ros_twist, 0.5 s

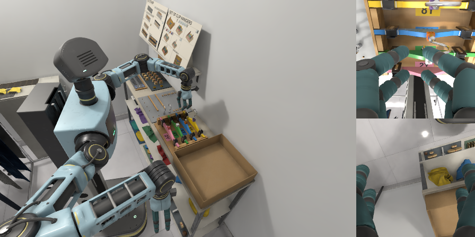R 290 -376 214, 0 0 -100, 0 100 0, 112, tips 19 -66 131, 19 66 131, -19 66 131, -19 -66 131. L 517 205 198, 0 0 -100, 28 -96 0, 16, tips 18 16 131, 19 -16 131, -19 -16 132, -19 16 131. Base. Camera 260 -618 874, 20 71 -67, 98 -20 7

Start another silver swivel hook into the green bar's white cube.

right_twist: {linear: {x: 0.000, y: 0.001, z: 0.001}, angular: {x: 0.00, y: 0.00, z: 0.00}}
right_gripper: {position: 0.112}
right_thumb: {thumb_x: 0.000, thumb_y: 0.000, thumb_z: 0.000}
right_index: {index_x: 0.000, index_y: 0.000, index_z: 0.000}
right_middle: {middle_x: 0.000, middle_y: 0.000, middle_z: 0.000}
right_ring: {ring_x: 0.000, ring_y: 0.000, ring_z: 0.000}
left_twist: {linear: {x: -0.106, y: 0.185, z: -0.092}, angular: {x: -0.01, y: 0.01, z: 1.66}}
left_gripper: {position: 0.016}
left_thumb: {thumb_x: 0.000, thumb_y: 0.000, thumb_z: 0.000}
left_index: {index_x: 0.000, index_y: 0.000, index_z: 0.000}
left_middle: {middle_x: 0.000, middle_y: 0.000, middle_z: 0.000}
left_ring: {ring_x: 0.000, ring_y: 0.000, ring_z: 0.000}
cmd_vel: {linear: {x: 0.000, y: 0.000}, angular: {z: 0.000}}
